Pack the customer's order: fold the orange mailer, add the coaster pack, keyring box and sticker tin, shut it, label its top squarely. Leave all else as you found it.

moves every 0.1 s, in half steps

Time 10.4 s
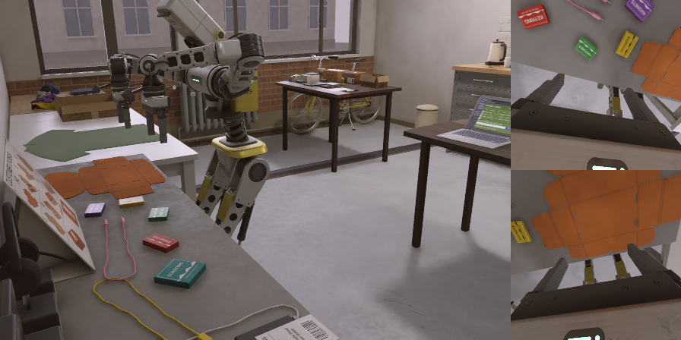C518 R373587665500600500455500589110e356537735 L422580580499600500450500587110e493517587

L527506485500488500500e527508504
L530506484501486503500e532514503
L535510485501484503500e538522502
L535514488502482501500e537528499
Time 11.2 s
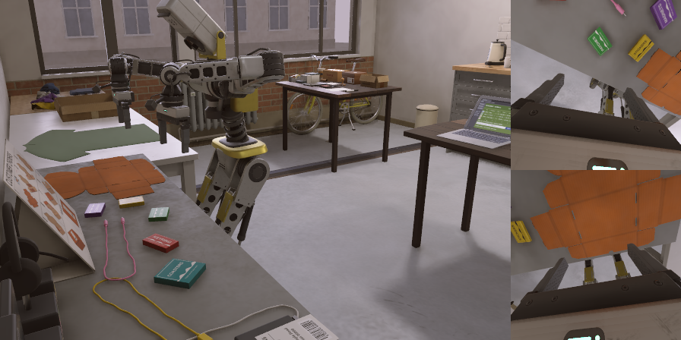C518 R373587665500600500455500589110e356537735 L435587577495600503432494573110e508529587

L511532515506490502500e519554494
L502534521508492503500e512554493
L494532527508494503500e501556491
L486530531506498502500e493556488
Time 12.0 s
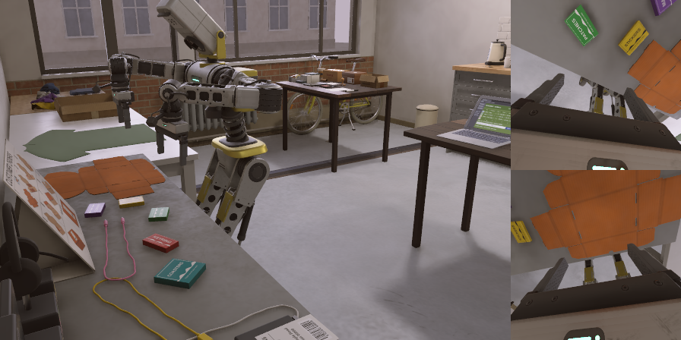C518 R373587665500600500455500589110e356537735 L428599591491599510431486571110e506551583

L460508541498510503500e457526485
L463504540494512501500e459522486
L465500537492512502500e457516488
L466498535492510502500e456512489
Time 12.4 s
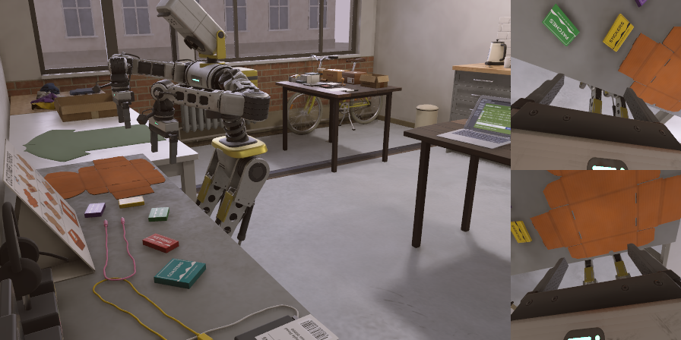C518 R373587665500600500455500589110e356537735 L420600599490599506437489577110e496556580

L469494532491510503500e458502491
L472494527491510503500e461498493
L477492523489510502500e463496494
L481492521490508500500e465494495
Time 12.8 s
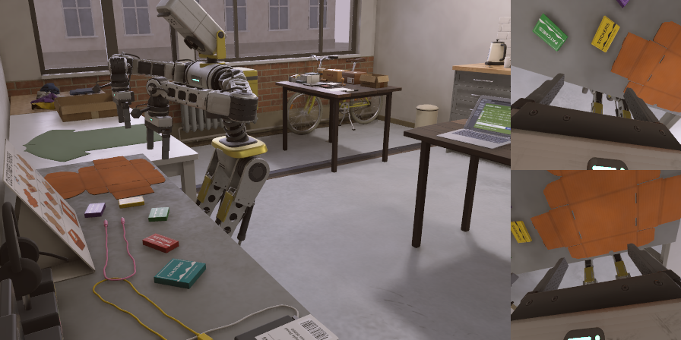C518 R373587665500600500455500589110e356537735 L414598605489599499443494582110e487556578

L484492516492508502500e473492496
L487494513492506502500e478492497
L490496508494504501500e481492499
L494496505496502502500e487494501
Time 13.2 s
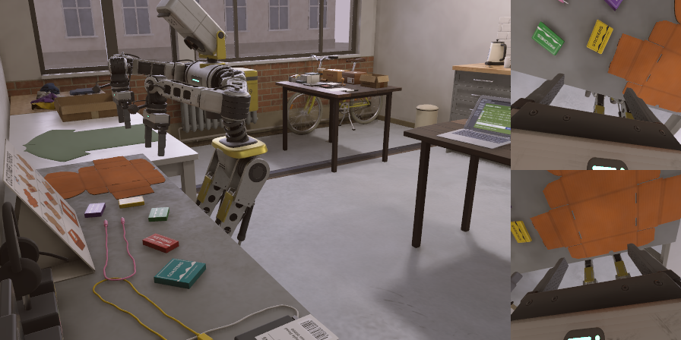C518 R373587665500600500455500589110e356537735 L412597607488599495447498585110e482555578

L496498502497502501500e493496500
L499500502
L499500502500500500500
hold
L500500500
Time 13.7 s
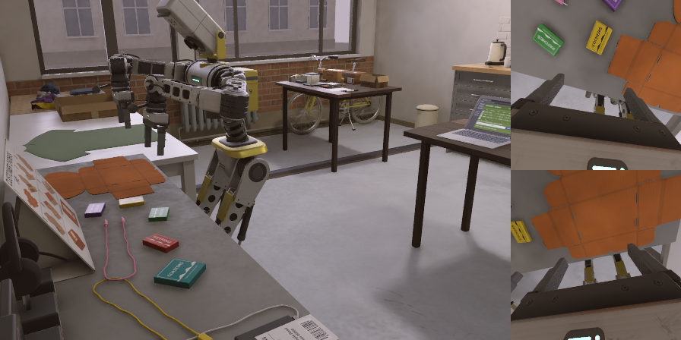C518 R373587665500600500455500589110e356537735 L411597608488599494447499585110e481554578

R498502506 L497500505
R492518540 L474510531501502498500
R486536577 L451520561502502497500
R481546598 L438524576502502494500
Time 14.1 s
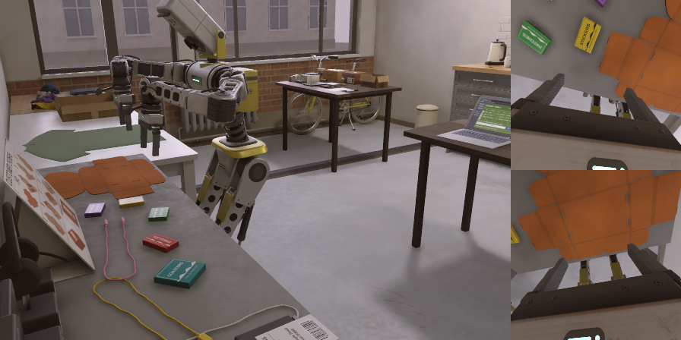C518 R370592676500600500455500589110e354539743 L404600616489599495448499585110e472556578

R483546600 L438524576502504494500
R483544595 L441524576502504497500
R483544595 L441526576502504497500
R482544597 L439526575503504495500e407510543
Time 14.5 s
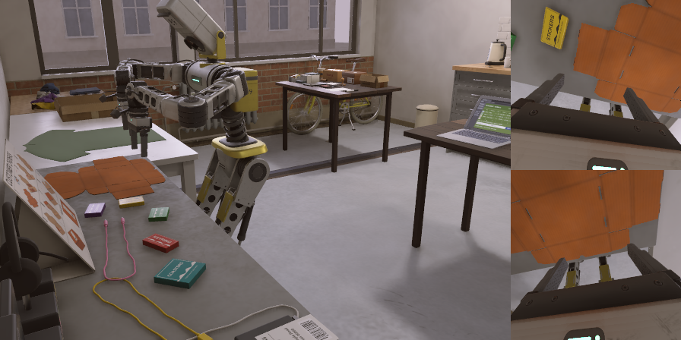C518 R367602697500600500455500589110e355545766 L391606633493600497450500587110e449561585

R482544597 L439524575
R482544597e538512601 L439522575502502497500
R482544597 L441524576503504495500
R483542592 L439524575502504497500
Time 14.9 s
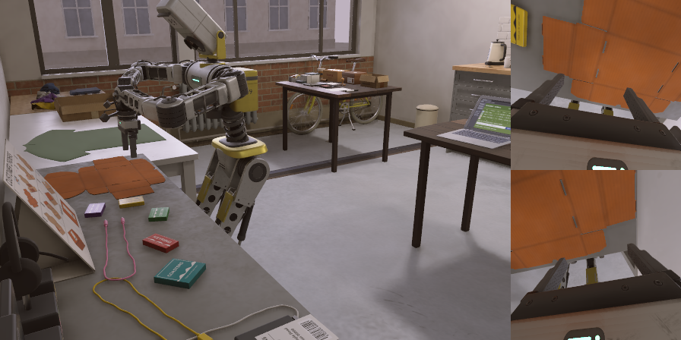C518 R363612718500600500455500589110e363549788 L378611649497600498452500588110e431563596

R486538585 L439524575502504497500
R491522552 L443522572502504497500
R498508518 L449522564502502497500
L467514538
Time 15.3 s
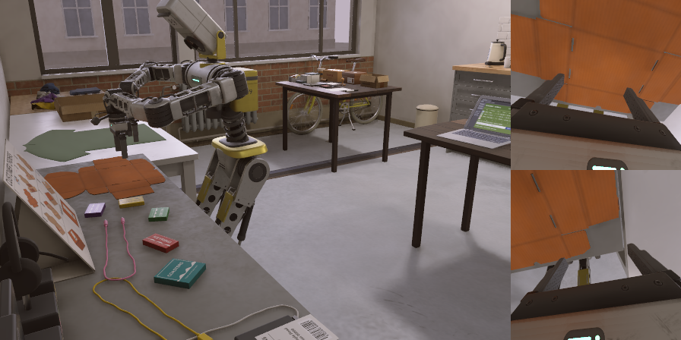C518 R361616727500600500455500589110e370551799 L366616664500600500454500589110e417566612

hold
hold
hold
hold
hold
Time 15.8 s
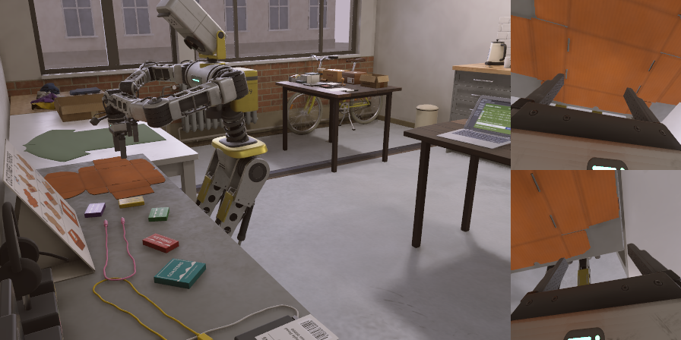C518 R361616727500600500455500589110e370551798 L365616664500600500454500589110e416566613

hold
R497526498500500500460 L497538498
R495554494500500500460 L493576495
R495566494500500500460 L493592495
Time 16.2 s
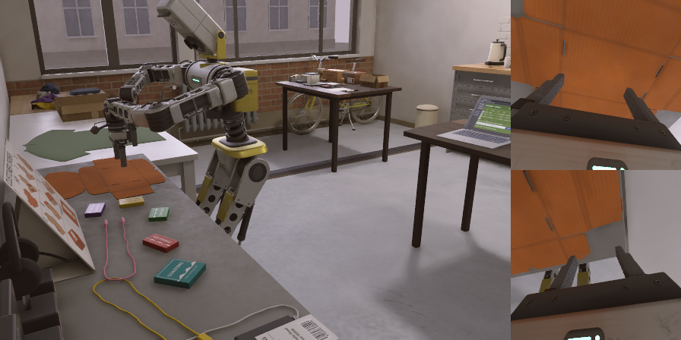C518 R360623727500600500455500589059e369553797 L364626664500600500454500589110e417570614

R495562494499500502460 L493586495500502500500e506530509
R495560497499500502460 L497574498
R497558498500500500470 L498558499
R498548499 L500532500
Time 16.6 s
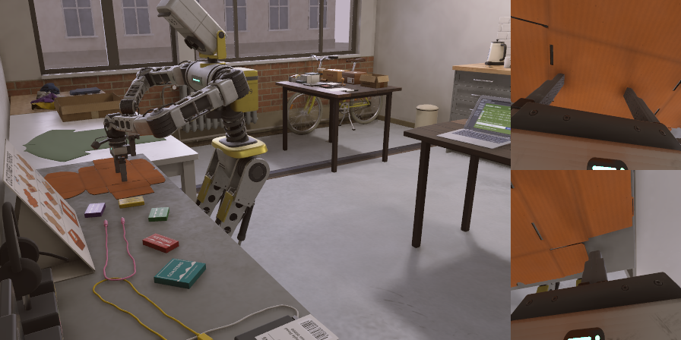C518 R360636726500600500454500589000e367557794 L364638663499600500455500589110e418576616

R498536499 L501526498
R498522499
hold
hold
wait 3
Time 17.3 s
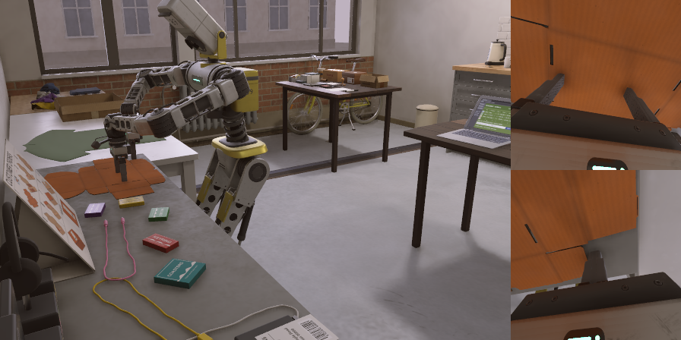C518 R360639726500600500455500589000e367559793 L364638663499600500455500589110e418576616

hold
R505506489
R513502477
R513500477498500499500
R505498489
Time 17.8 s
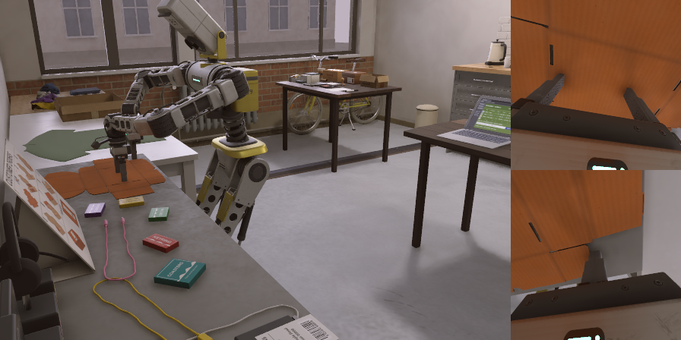C518 R361639724499600501455498589000e365560791 L364638663500600500455500589110e418576616

R506488487
R506474487495500497500
R507464483486500493500
R507464478476498489500
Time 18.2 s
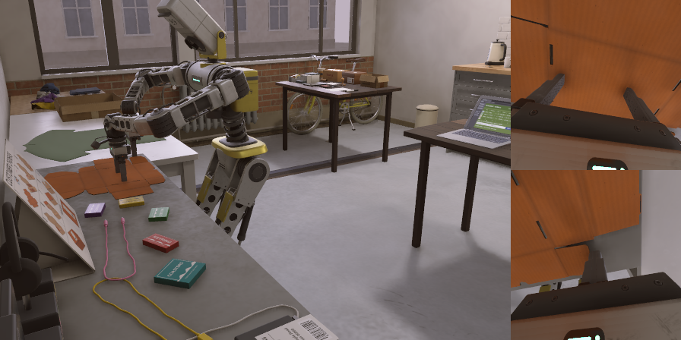C518 R362634723501600498456502590000e366558793 L364638663500600500455500589109e418576616

R510466475471498485500
R513470470468500483500
R516486462465500483500
R521502456465498483500
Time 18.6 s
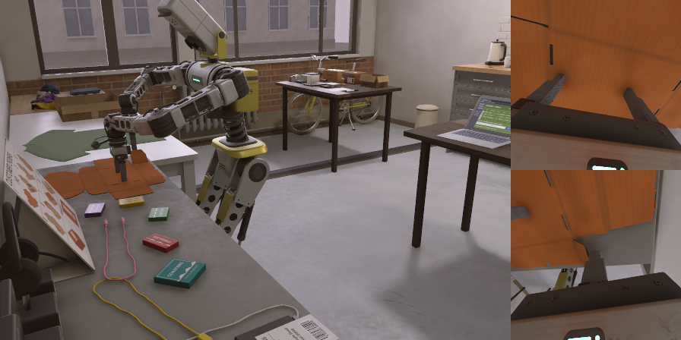C518 R364628718511597477456526586000e371557799 L364638663499600500455500589109e418576616

R521502451471500485500e500502500
R522496447481500489500
R524502444489500495500
R526516445
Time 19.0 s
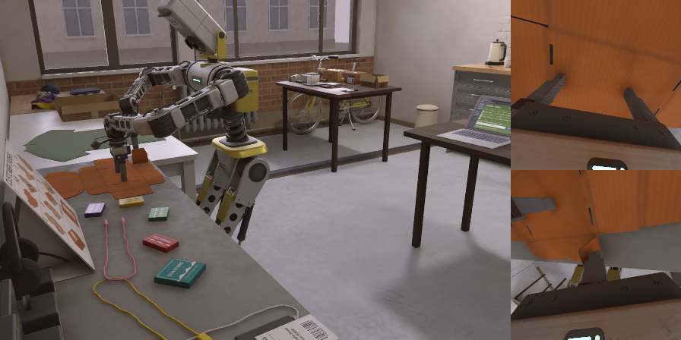C518 R370628707519591462459542581000e369558796 L364638663499600500455500589109e418576616

R524536451
R518550459
R509538477
R502508494
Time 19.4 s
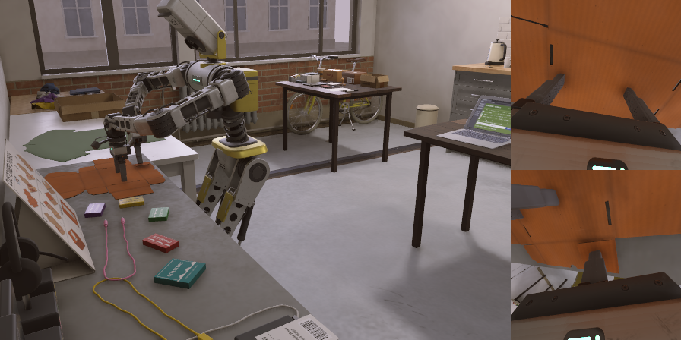C518 R374636699519591462459542581000e364563788 L364638663499600500455500589109e418576616

R491466513506500502500
R480432530515500506500
R468418543520500509500
R456426543522500510500
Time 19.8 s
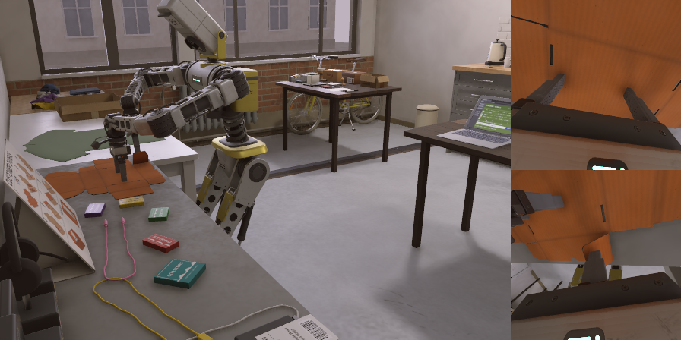C518 R370624705514594471457533584000e365557791 L364638663499600500455500589109e418576616

R430456527520500509500e493470493
R407488509519500508500e480482469
R396506496517500507500e473488455
R395514491514500507500
